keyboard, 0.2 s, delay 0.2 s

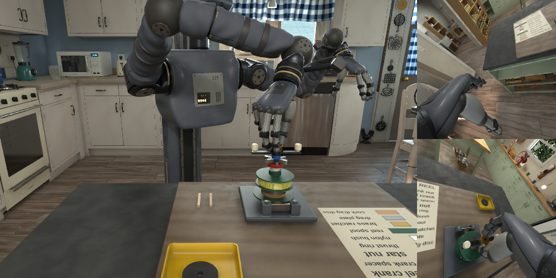R 153 186 596, 0 100 0, -63 0 -78, 26, tips 14 26 124, 23 67 125, 6 67 125, -10 42 56, -22 42 51. L 499 133 1004, 0 100 0, -51 0 86, 96, tips 15 12 123, 21 -106 124, 4 -106 125, -13 -107 122, -28 -104 102. Base. Camera 344, 0 28 96, 100 0 0

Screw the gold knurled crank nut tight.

R> w1 q26 z5 middle 1 1 0 ring 0 -1 4
